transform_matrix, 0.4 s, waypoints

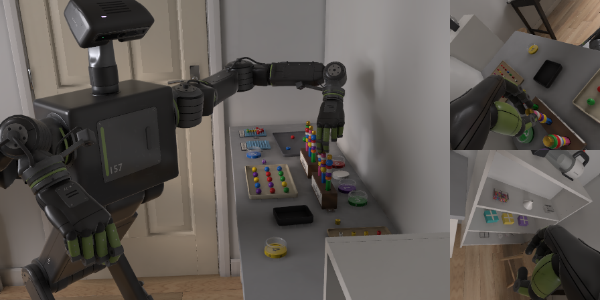R 389 -284 239, 0 1 -100, 99 16 1, 13, tips 17 27 106, 18 67 107, 7 44 74, -10 40 66, -21 39 60. L 247 574 161, 0 0 -100, -44 90 0, 9, tips 21 -35 124, 24 -61 126, 6 -57 124, -10 -42 56, -22 -41 51. Base. Camera 1013 -620 660, -66 67 -34, 72 69 -4
right matrix: -0.157 0.988 0.004 0.389 0.988 0.157 0.007 -0.284 0.006 0.005 -1.000 0.239; gripper: 0.013; thumb: 0.017 0.027 0.106; index: 0.018 0.067 0.107; middle: 0.007 0.044 0.074; ring: -0.010 0.040 0.066; little: -0.021 0.039 0.060
left matrix: -0.897 -0.442 0.002 0.247 -0.442 0.897 0.003 0.574 -0.003 0.002 -1.000 0.161; gripper: 0.009; thumb: 0.021 -0.035 0.124; index: 0.024 -0.061 0.126; middle: 0.006 -0.057 0.124; ring: -0.010 -0.042 0.056; little: -0.022 -0.041 0.051
base: 0.000 0.000 0.000

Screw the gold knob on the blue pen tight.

right matrix: -0.157 0.988 0.006 0.389 0.988 0.157 0.008 -0.284 0.007 0.007 -1.000 0.239; ring: -0.010 0.041 0.065
left matrix: -0.896 -0.443 0.002 0.247 -0.443 0.896 0.003 0.574 -0.003 0.002 -1.000 0.161; gripper: 0.022; thumb: 0.016 -0.029 0.124; index: 0.023 -0.065 0.125; middle: 0.007 -0.065 0.125; ring: -0.010 -0.040 0.064; little: -0.021 -0.040 0.058
